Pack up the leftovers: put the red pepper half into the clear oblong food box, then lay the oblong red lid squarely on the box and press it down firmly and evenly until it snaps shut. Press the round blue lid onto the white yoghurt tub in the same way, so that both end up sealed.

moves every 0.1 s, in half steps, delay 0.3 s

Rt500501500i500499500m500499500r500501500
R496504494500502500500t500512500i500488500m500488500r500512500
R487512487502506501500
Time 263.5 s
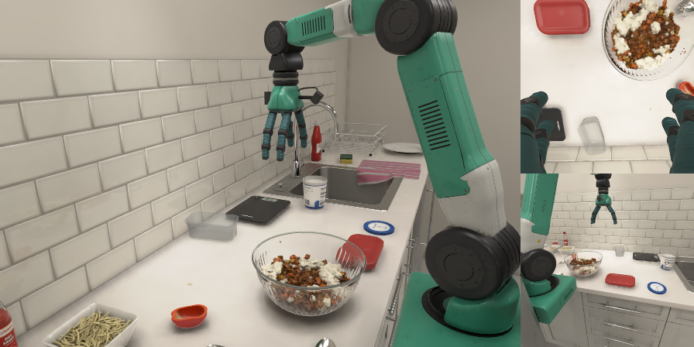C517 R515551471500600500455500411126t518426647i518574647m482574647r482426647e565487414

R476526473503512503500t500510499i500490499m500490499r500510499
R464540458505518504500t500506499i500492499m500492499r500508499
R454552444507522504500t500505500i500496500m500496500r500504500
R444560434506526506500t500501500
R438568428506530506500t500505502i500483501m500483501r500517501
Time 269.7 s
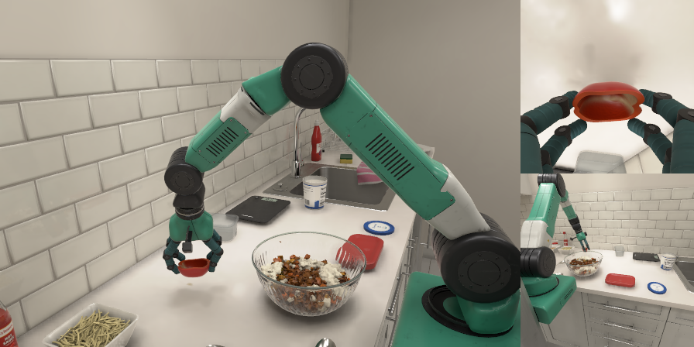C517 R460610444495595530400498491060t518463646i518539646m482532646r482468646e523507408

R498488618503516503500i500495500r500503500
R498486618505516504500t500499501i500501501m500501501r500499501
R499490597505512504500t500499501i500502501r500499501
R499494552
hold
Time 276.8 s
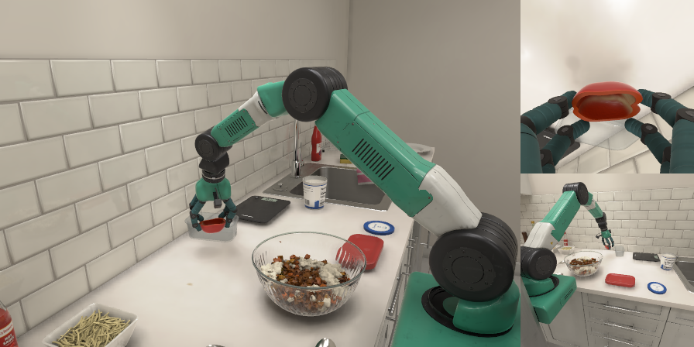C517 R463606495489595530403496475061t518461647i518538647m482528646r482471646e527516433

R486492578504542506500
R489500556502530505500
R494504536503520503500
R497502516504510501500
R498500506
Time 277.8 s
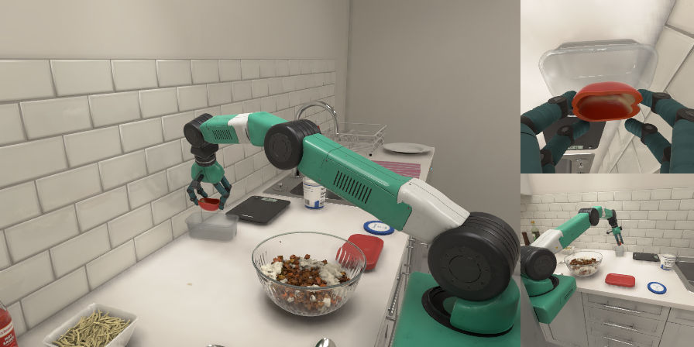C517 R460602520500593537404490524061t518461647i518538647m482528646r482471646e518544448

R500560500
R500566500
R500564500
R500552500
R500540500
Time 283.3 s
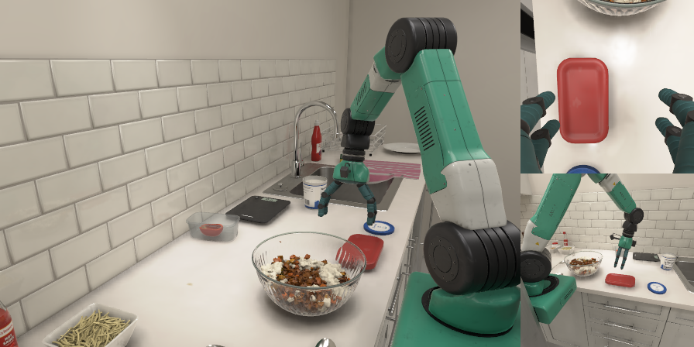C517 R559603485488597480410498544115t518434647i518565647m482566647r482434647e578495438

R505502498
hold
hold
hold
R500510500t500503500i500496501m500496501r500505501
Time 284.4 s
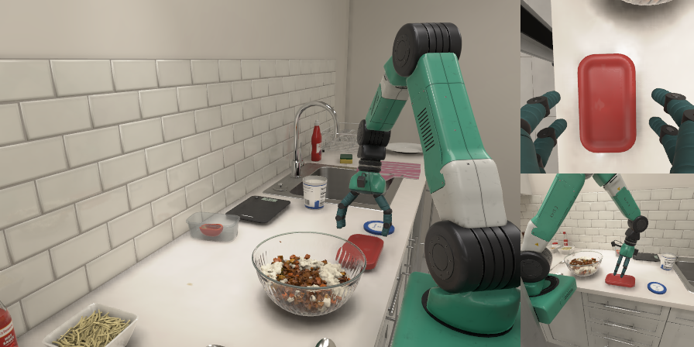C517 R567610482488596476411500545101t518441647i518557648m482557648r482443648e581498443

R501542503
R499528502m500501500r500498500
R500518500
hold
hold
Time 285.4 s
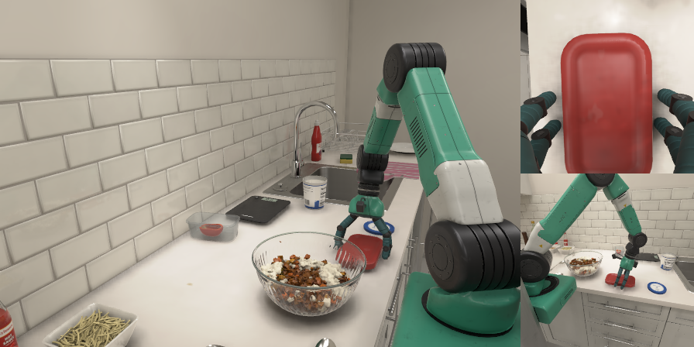C517 R568626483488596475411500545111t518436647i518563646m482563647r482436646e580506453

Rt500508502i500479501m500480501r500520501
Rt500524500i500460496m500460496r500541496
Rt500535497i500447489m500447489r500555489
Rm500449489
hold
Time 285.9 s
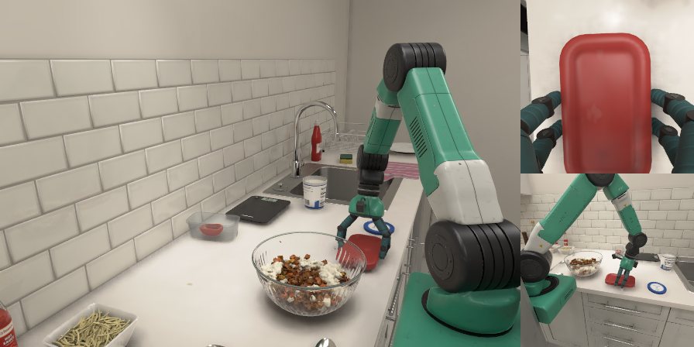C517 R568626483488596475411501545093t518444647i518553647m482553647r482445646e580506453

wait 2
R500494500
R500484500
R497470501
R493460502499502502500
R477452507499508502500
R460452512500516500500
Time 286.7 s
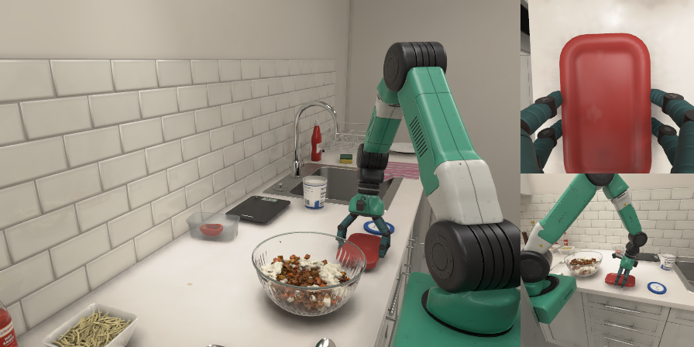C517 R568625483488596475411501545091t518445647i518552647m482552647r482446647e581505452

R437456519502524501500
R419462525501530503500
R407468530501534503500
R400474532501536503500
R394482532501538503500
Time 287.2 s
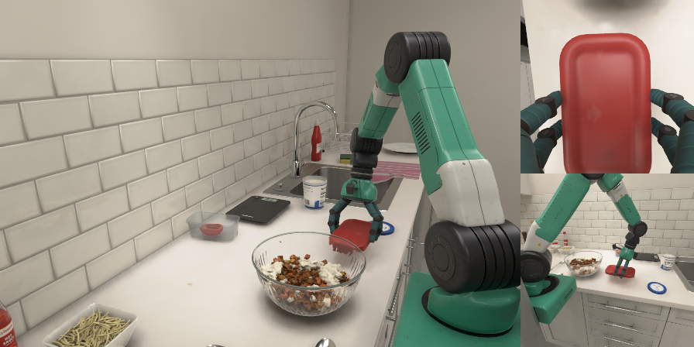C517 R560613486485596477416500554091t518445647i518552647m482552647r482446647e578500446

R394488532501540503500
R392492533503540503500
R394496533503540503500
R392498533502540505500
R392500533502542505500
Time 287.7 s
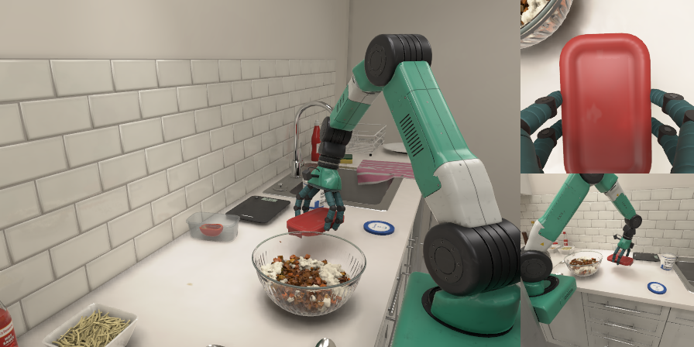C517 R534607494478596484438498578091t518445647i518552647m482552647r482446647e568502446

R392500533503542503500
R392498533503540503500
R392498533503540503500
R394496532501540503500
R394494532501540503500
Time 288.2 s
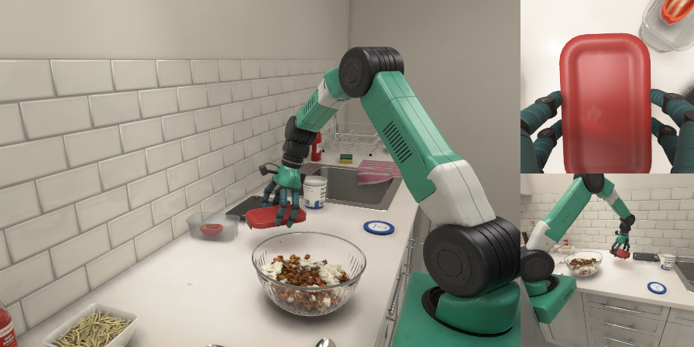C517 R507607502472596495469495595091t518445647i518552647m482552647r482446647e555508448

R394492533503540503500
R399494531503538503500
R408494528503534503500
R425498523503528503500
R444502517501522503500
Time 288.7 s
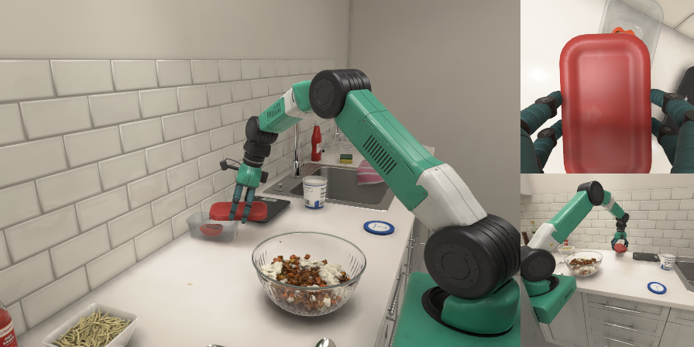C517 R479606511471595507504494600091t518445647i518552647m482552647r482446647e540519450

R470504509502512501500
R486504504502506501500
hold
R499500502
hold
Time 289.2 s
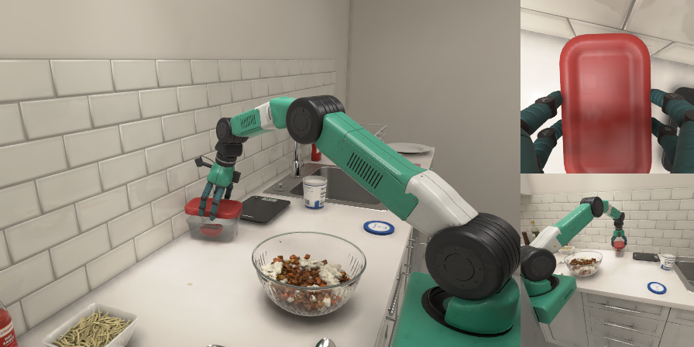C517 R462605516472595515526493596091t518445647i518552647m482552647r482446647e530532452

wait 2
R499514502499500502500
R501528503497500501500
R501534503497500501500
R501530503
R499520502
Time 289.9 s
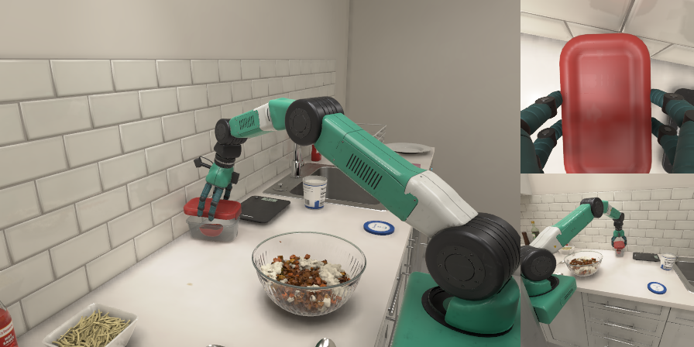C517 R461606517471594516527492596091t518445647i518552647m482552647r482446647e529532452

R498512506
R497508508
R497506509
R498506506496500499500
R501508503492500497500
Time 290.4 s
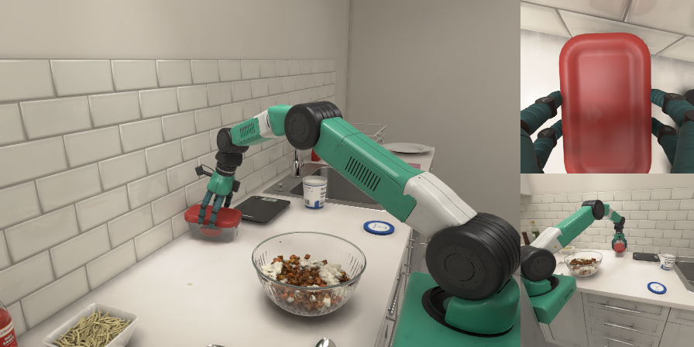C517 R461613517470594515527494596091t518446647i518552647m482552647r482446647e529535454

R499510502489500496500
R499510502488500498500
R500506500492500499500
hold
hold
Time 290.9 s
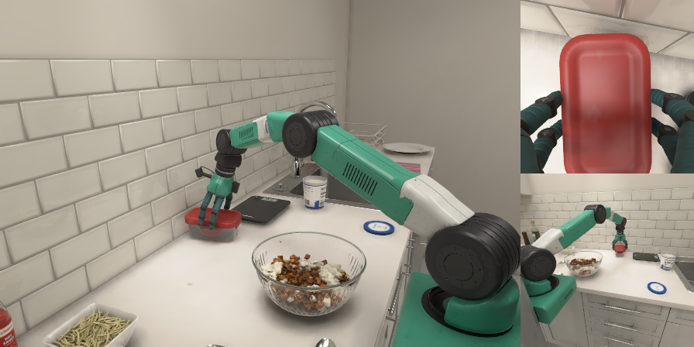C517 R461615519472596510527498596091t518445647i518552647m482552647r482446647e528541456

hold
R500504500
R500510500
R500516500
R500524500
R500528500
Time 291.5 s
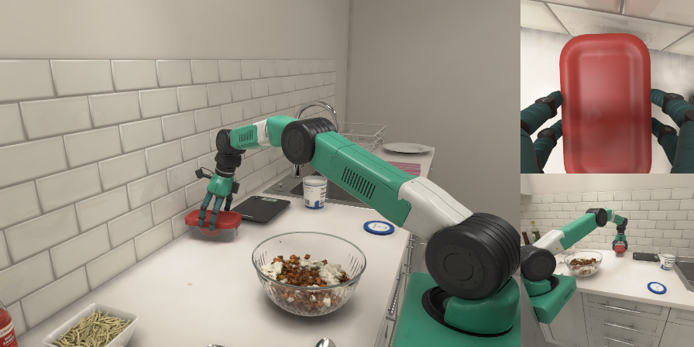C517 R461616518472596507527501596091t518445647i518552647m482552647r482446647e527544458

R500528500
hold
R500528500
hold
hold
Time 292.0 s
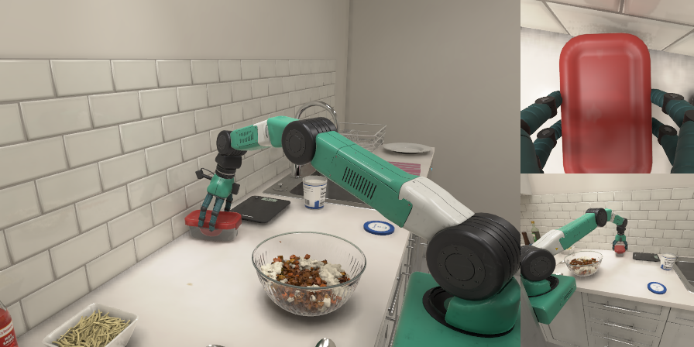C517 R461616519472596507527501596091t519445647i518552647m482552647r482446646e527544458

R500514500
R500502500t500525500i500460494m500460495r500542495
R500500500t500509501i500486501m500486501r500515501
Rt500499500i500501500m500501500r500499500
Rt500497500i500503500m500503500r500497500
Rt500495500i500504500m500504500r500496500
Rt500492499i500508500m500508500r500492500
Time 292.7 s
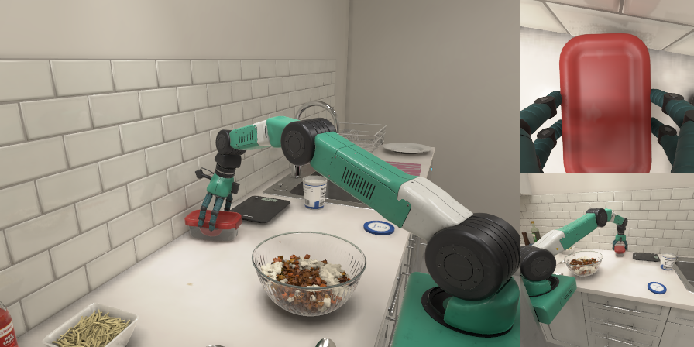C517 R461616519473596507527501596093t519444647i518553647m482553647r482445647e527544458

Rt500495499r500495500
Rt500499500i500504500m500504500r500498500
Rt500501500
Rt500501500r500501500
hold
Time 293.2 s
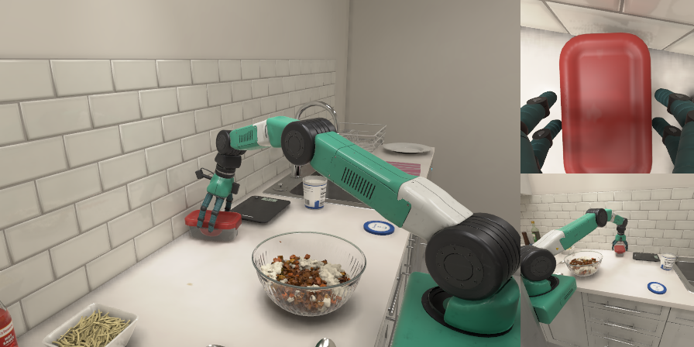C517 R461616519472596507527501596109t519437647i518562647m482562647r482437647e527544458

hold
R500494500
R500486500
R500472500
R504460499501498498500t500497500i500503500m500503500r500497500
R513446500501496496500
R525438500502494494500
R546444501501490492500
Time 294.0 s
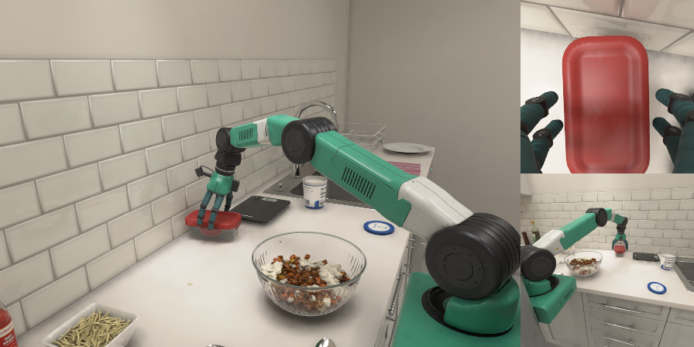C517 R461613519472596507527501596108t519438647i518562647m482562647r482438647e528544458

R565458501502486488500
R586480502503482484500
R597496501505478480500
R608508501505476479500
R609514501505476479500
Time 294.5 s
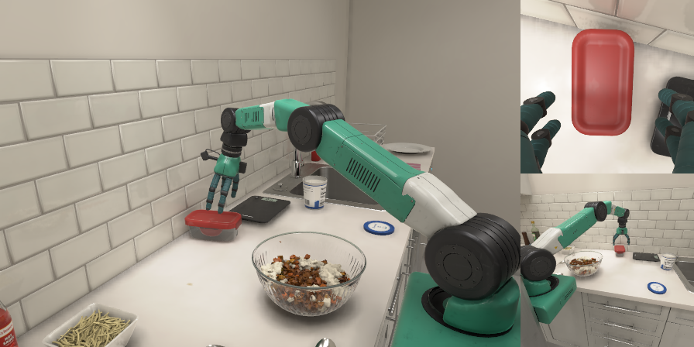C517 R470600519478597506520498598114t519435647i518565647m482565647r482435647e532535456

R611518502505476479500
R609518501505474479500
R609518501506474477500
R609518501506476477500
R609520501505476479500
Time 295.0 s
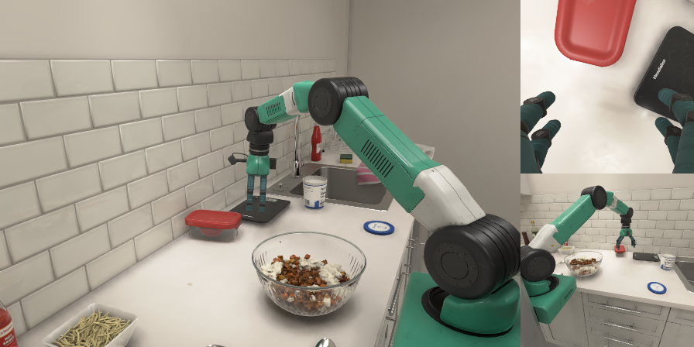C517 R497602519493599508499492600114t519435647i518565647m482565647r482435647e543521454

R609518501505476479500
R612518500506476477500
R612518500506476477500
R612518500505476479500
R612518500505476479500
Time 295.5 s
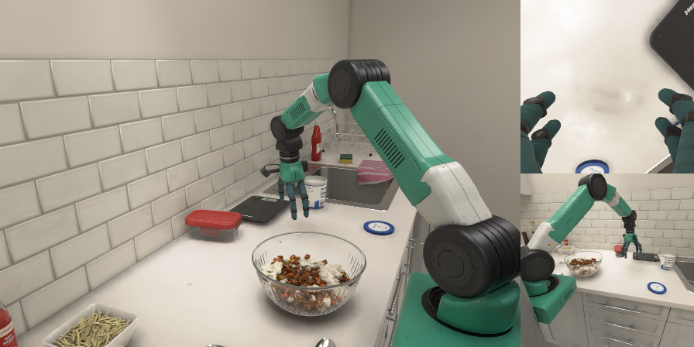C517 R526607520510599513475489596114t519435647i518565647m482565647r482435647e553512451

R612516500506476477500
R612512500506474477500
R612508500505474479500
R608508501505476479500
R599506500505478480500
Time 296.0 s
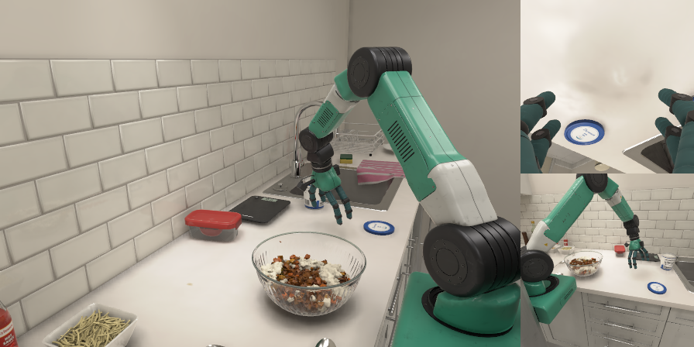C517 R555611520524594522453492588114t519435647i518565647m482565647r482435647e563507450

R582506501504482482500
R561502500505488487500
R540502501503492492500
R519500500501496496500
hold
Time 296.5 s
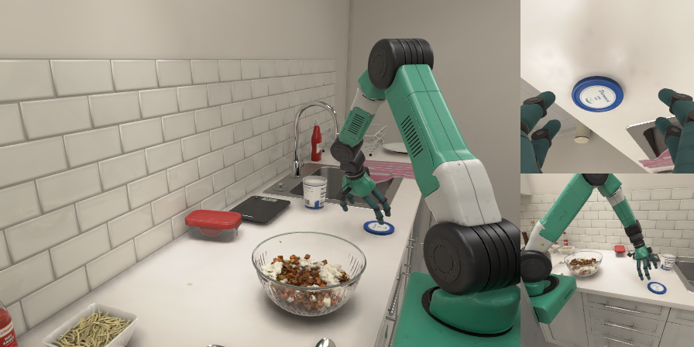C517 R581613520534588532435498576114t519435647i518565647m482565647r482435647e572503449

hold
hold
R504506506t500504501i500497501m500497501r500504501
R511514512t500508501i500491502m500491502r500510502
R522524522t500503500i500498500m500498500r500502500
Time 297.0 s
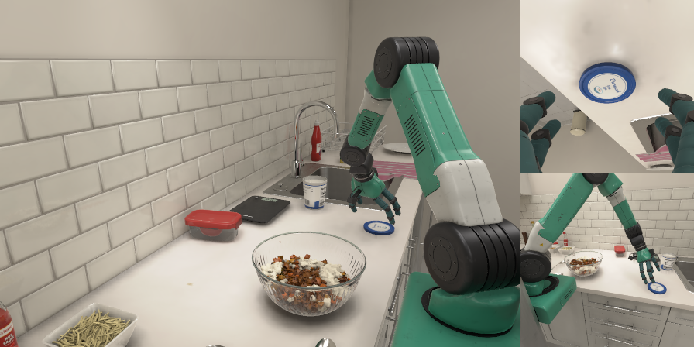C517 R587613520536587534432500573114t519435647i518565647m482565647r482435647e575503449

R531532527t500504500i500495501m500495501r500505501
R530538529t500496499i500504499m500504499r500496499
R525538525i500503499m500503499
R517534518
R511530510t500499500m500501499
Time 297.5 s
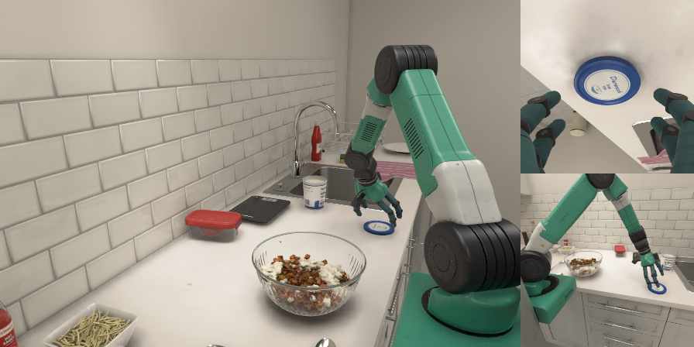C517 R591618525536587534432500573102t519441647i518559648m482560648r482441648e576507453

R505522504
R502516501
R500510500498500499500
hold
hold
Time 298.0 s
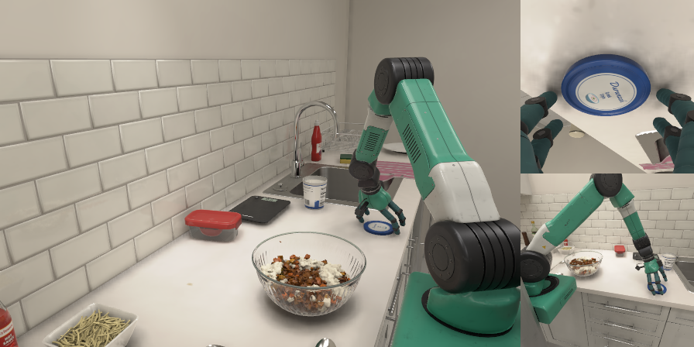C517 R595626529536587534432500573110t519437647i518563647m482563647r482438647e578513460

R500508500499500497500t500512500i500488500m500488500r500511500
hold
Rt500505500i500497501m500499500r500501500
Rt500505501i500491502m500496501r500504501
Rt500508501i500485502m500490501r500510501
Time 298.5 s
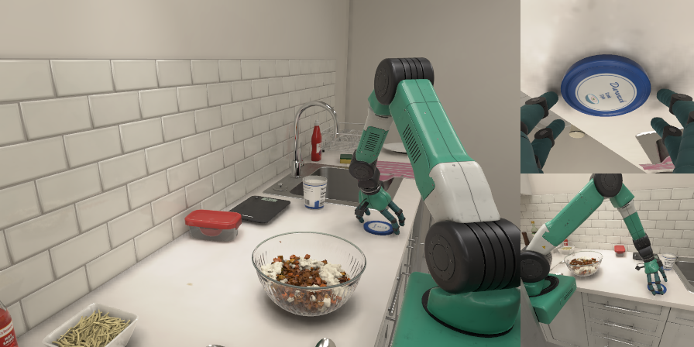C517 R595626529536587534432500573105t518441646i518561646m482557647r482443647e578513460

Rt501510501i500483502m500486501r500514501
Rt501510500i500482501m500489500r500511500
Rt501511500i500480500m500492499r500508499
R501510498t500512500i500479500m500493499r500507499
Ri500481500m500497499r500503499
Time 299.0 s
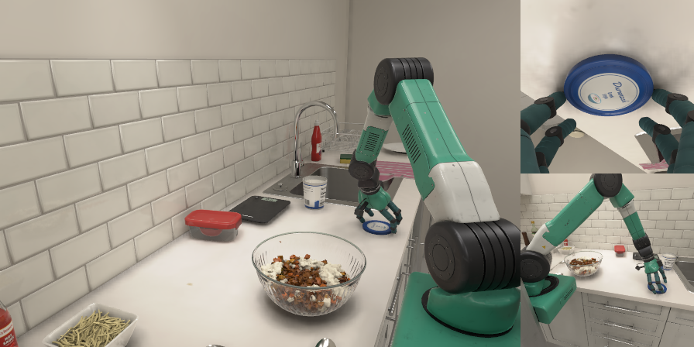C517 R595626529536587535432500573094t518447647i518557647m482544648r482456648e578513460

Rt500509500i500485501m500502500r500497500
Rt500506500i500488501m500507500r500493500
R501502498i500489501m500508500r500492500
R501490498t501505500i500490501m500506500r500494500
R500472500t501504500i500491501m500504500r500496500
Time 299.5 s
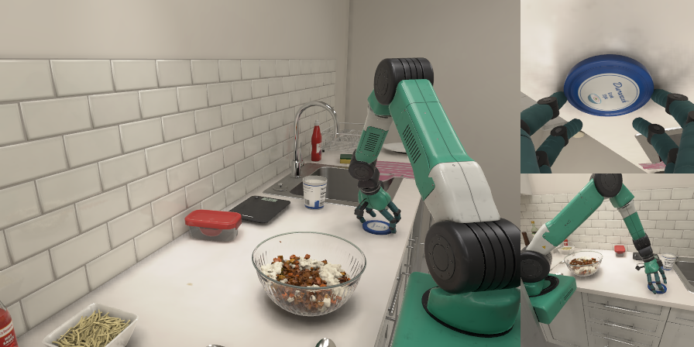C517 R595626529536587535432499573092t518448647i518557646m482539647r482461647e578513460

R495454502501498498500m500503500r500497500
R488438511501492498500i500492501
R480430521503486499500m500502500r500498500
R467428535503480499500
R457428545504474499500i501493501
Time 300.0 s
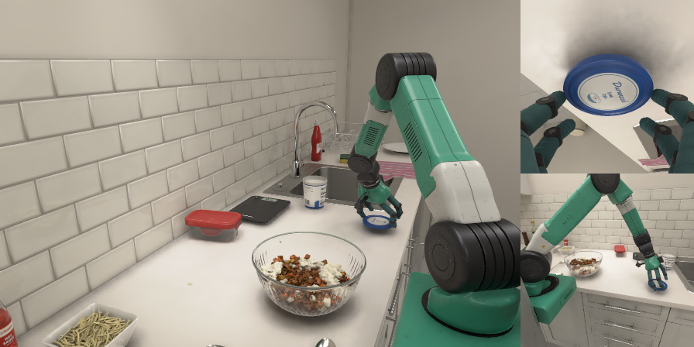C517 R594620529537586535431500573093t519447646i518556646m482547647r482453647e578510458

R445434555504466499500m500501500
R441442562507460498500
R436456569507458498500t500504500i501493500
R432466574507454498500
R427474577509452499500i501491501m500499500r500501500
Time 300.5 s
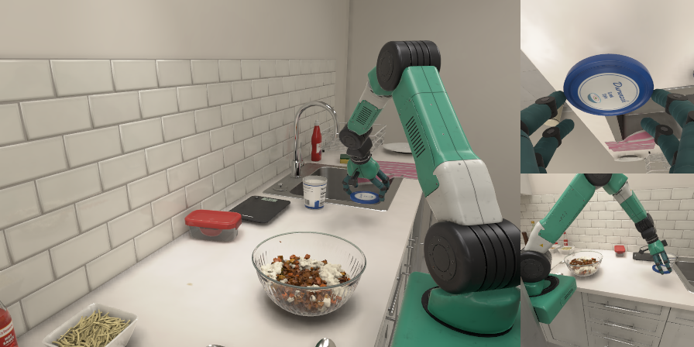C517 R584602540529585545417499555093t519447646i518557646m482548647r482452647e577505451

R427478577509452499500i501492501
R427482577510452497500i501492501r500500499
R429484579510452497500i501493501m500501500
R432490574509454499500i501493501r500499500
R438494570507456498500
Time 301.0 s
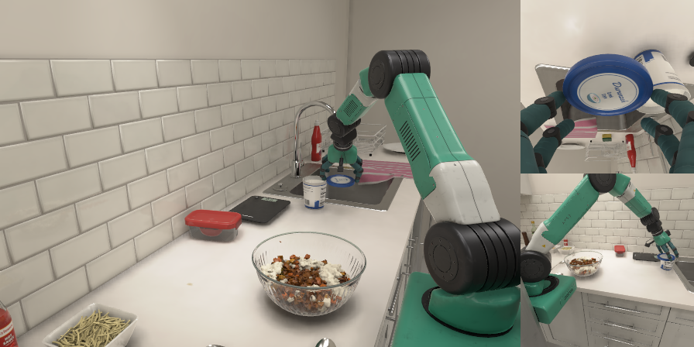C517 R565594559509581558402498518093t519447646i518556646m482548647r482452647e574509455

R450502555507466498500i501493500
R463506540506474500500
R478506522504484501500i501493501m500499500
R492504510i501493501
R499504504i501493501
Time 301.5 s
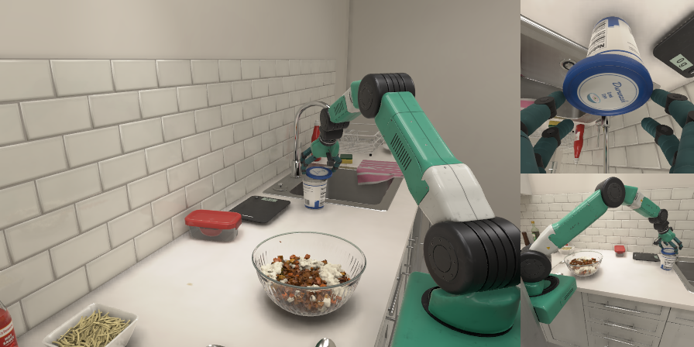C517 R549592576489577563402500483093t519447646i518556646m482549647r482451647e571521465

Ri501493501
Ri501492501
Ri501492501
Ri501492501r500501500
R500504500i501492501
R502514501502500501500i501492501
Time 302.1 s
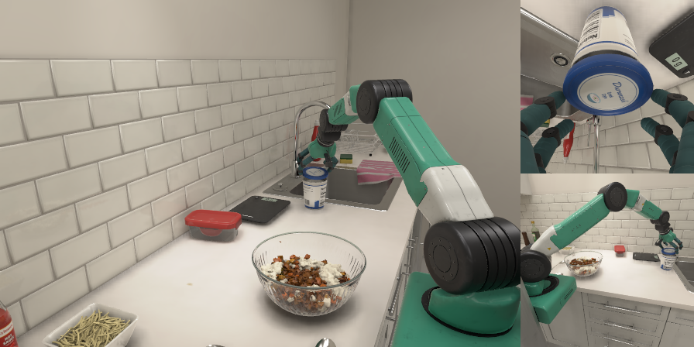C517 R547593579486577563403500478093t519447646i518556646m482548647r482451647e571524468

R503520499i501493501
R503520499502500501500i501493501
R499514502
R498508506i501493500
R497504508498500499500i501492500
R499504508494500500500i501492500
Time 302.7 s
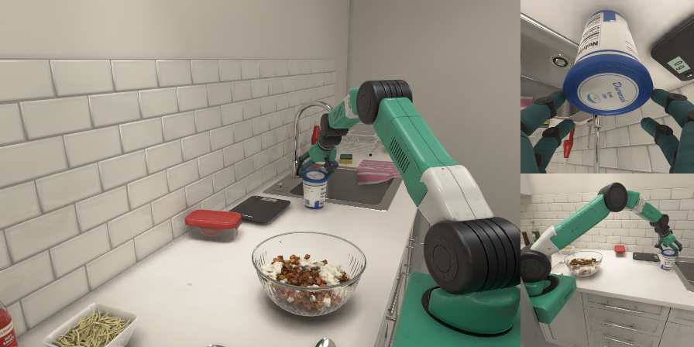C517 R547596579485576564403500478093t519447646i518556646m482548647r482452647e571525468

R499506508488500498500i501493501
R499506508484500497500i501493501
R498508506482500496500i501493501m500501500r500499500
R498508506482500496500
R499508504486500497500
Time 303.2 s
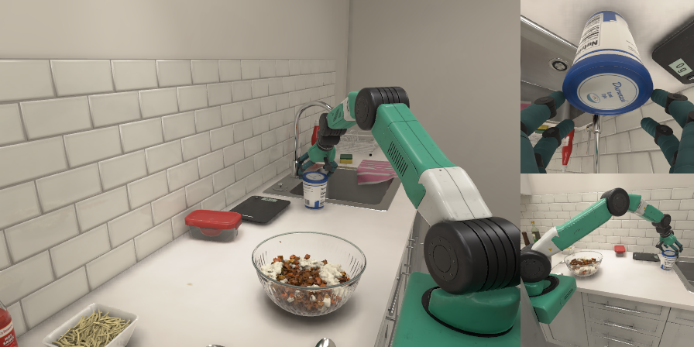C517 R547598580486579559403500478093t519447646i518556646m482548647r482452647e571529471

R499504502492500497500
Ri501492501m500499500r500501500
R500500500t499505501i501492501
Rt499506501i501492501
Rt500504500i501494500
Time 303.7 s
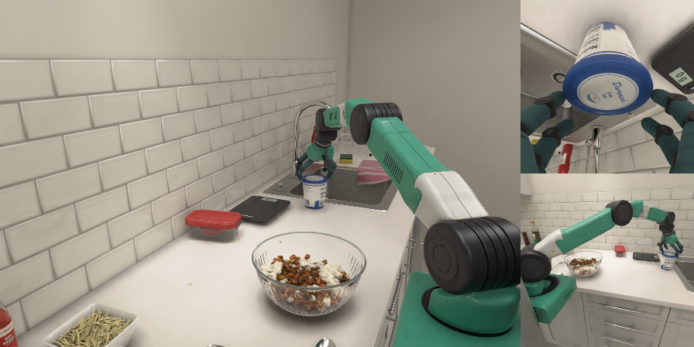C517 R547600581488586550402500478093t519447646i518556646m482548647r482451647e569538476

Rt500501500i500498500
Rt501499500i500501500m500502500r500498500
Rt500497500i500503500m500504500r500496500
Rt500495500i500505500m500506500r500494500
Rt500494500i500506500m500509500r500491500
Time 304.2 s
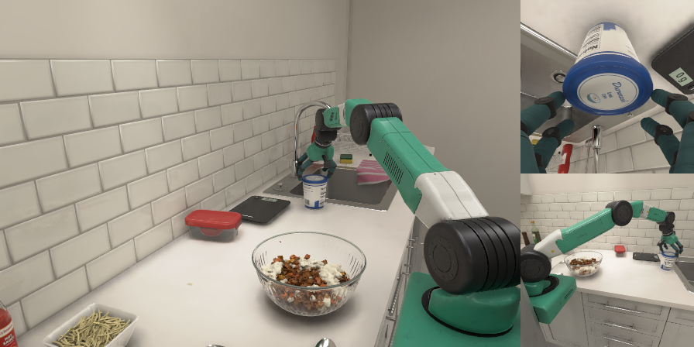C517 R547600581489586550402500478094t518446646i518557646m482548647r482452647e569538476

Rt500497500i500501500
Ri500498500
hold
hold
hold
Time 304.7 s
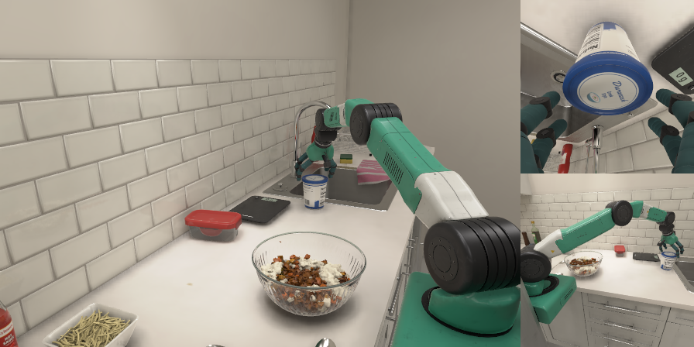C517 R547600581489586550402500478104t519441646i518560646m482558647r482442647e569538476

hold
R500494500
R499486497498498499500t500508500i500493500m500495499r500505499
R499482497t500514500i500487500m500489499r500511499
R499484497498500499500i500487501m500489500r500511500
R498490499i500487500m500487500r500513500
Rt500503500i500494500m500494500r500506500
Rt500503500i500495500m500495500r500505500
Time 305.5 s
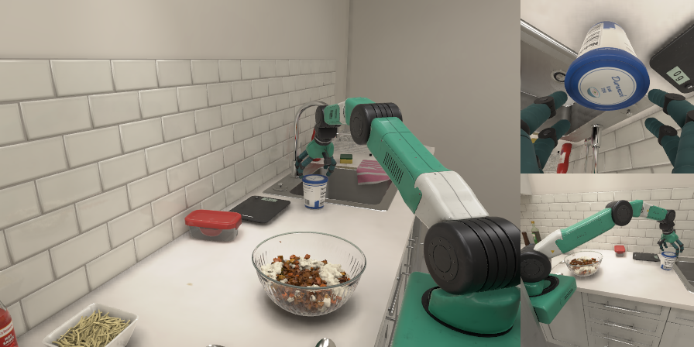C517 R547597580488586549403500477084t519451647i518551646m482551646r482449646e569538476

Rt500501500i500499500m500499500r500501500
Rt500499500i500492500m500492500r500508500
R500502500t500504500i500498500m500498500r500502500
Ri500496500m500496500r500504500
Ri500502500m500502500r500498500
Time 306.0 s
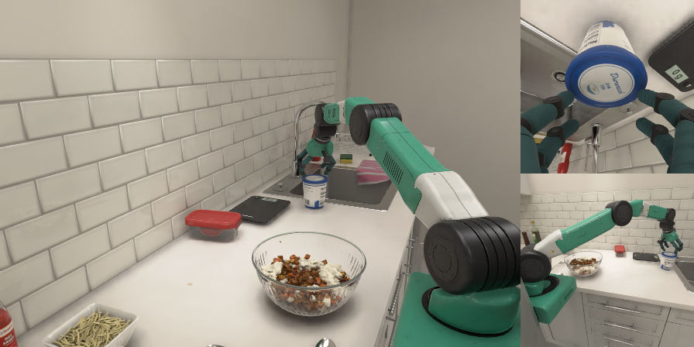C517 R546596580489587549403500477070t519456647i518541646m482542646r482458646e569538476

R500504500
R500510500
R500518500
R500522500
R500526500
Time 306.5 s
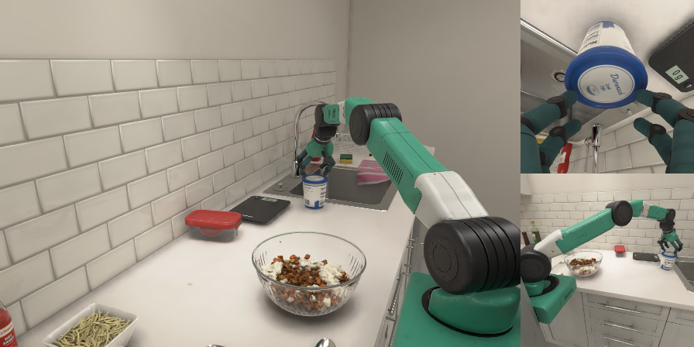C517 R546597581489586549403500477063t519460647i518539646m482539646r482460646e569539476

R500530500
Ri500501501
hold
hold
R499520502i500501502
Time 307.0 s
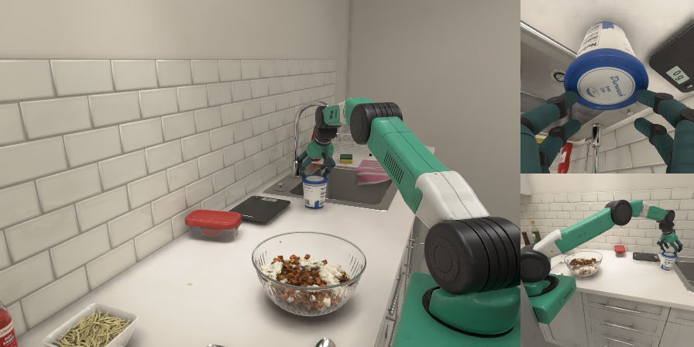C517 R546598580488586550403500478064t518460646i518540646m482540646r482460646e569538476

R500510500
R501492498t501500501
R502470494t501494501i500508501m500506500r500494500
R504446482t500492500i500511500m500508500r500492500
R507434467i500507499
R509436455i500502499
R510444453
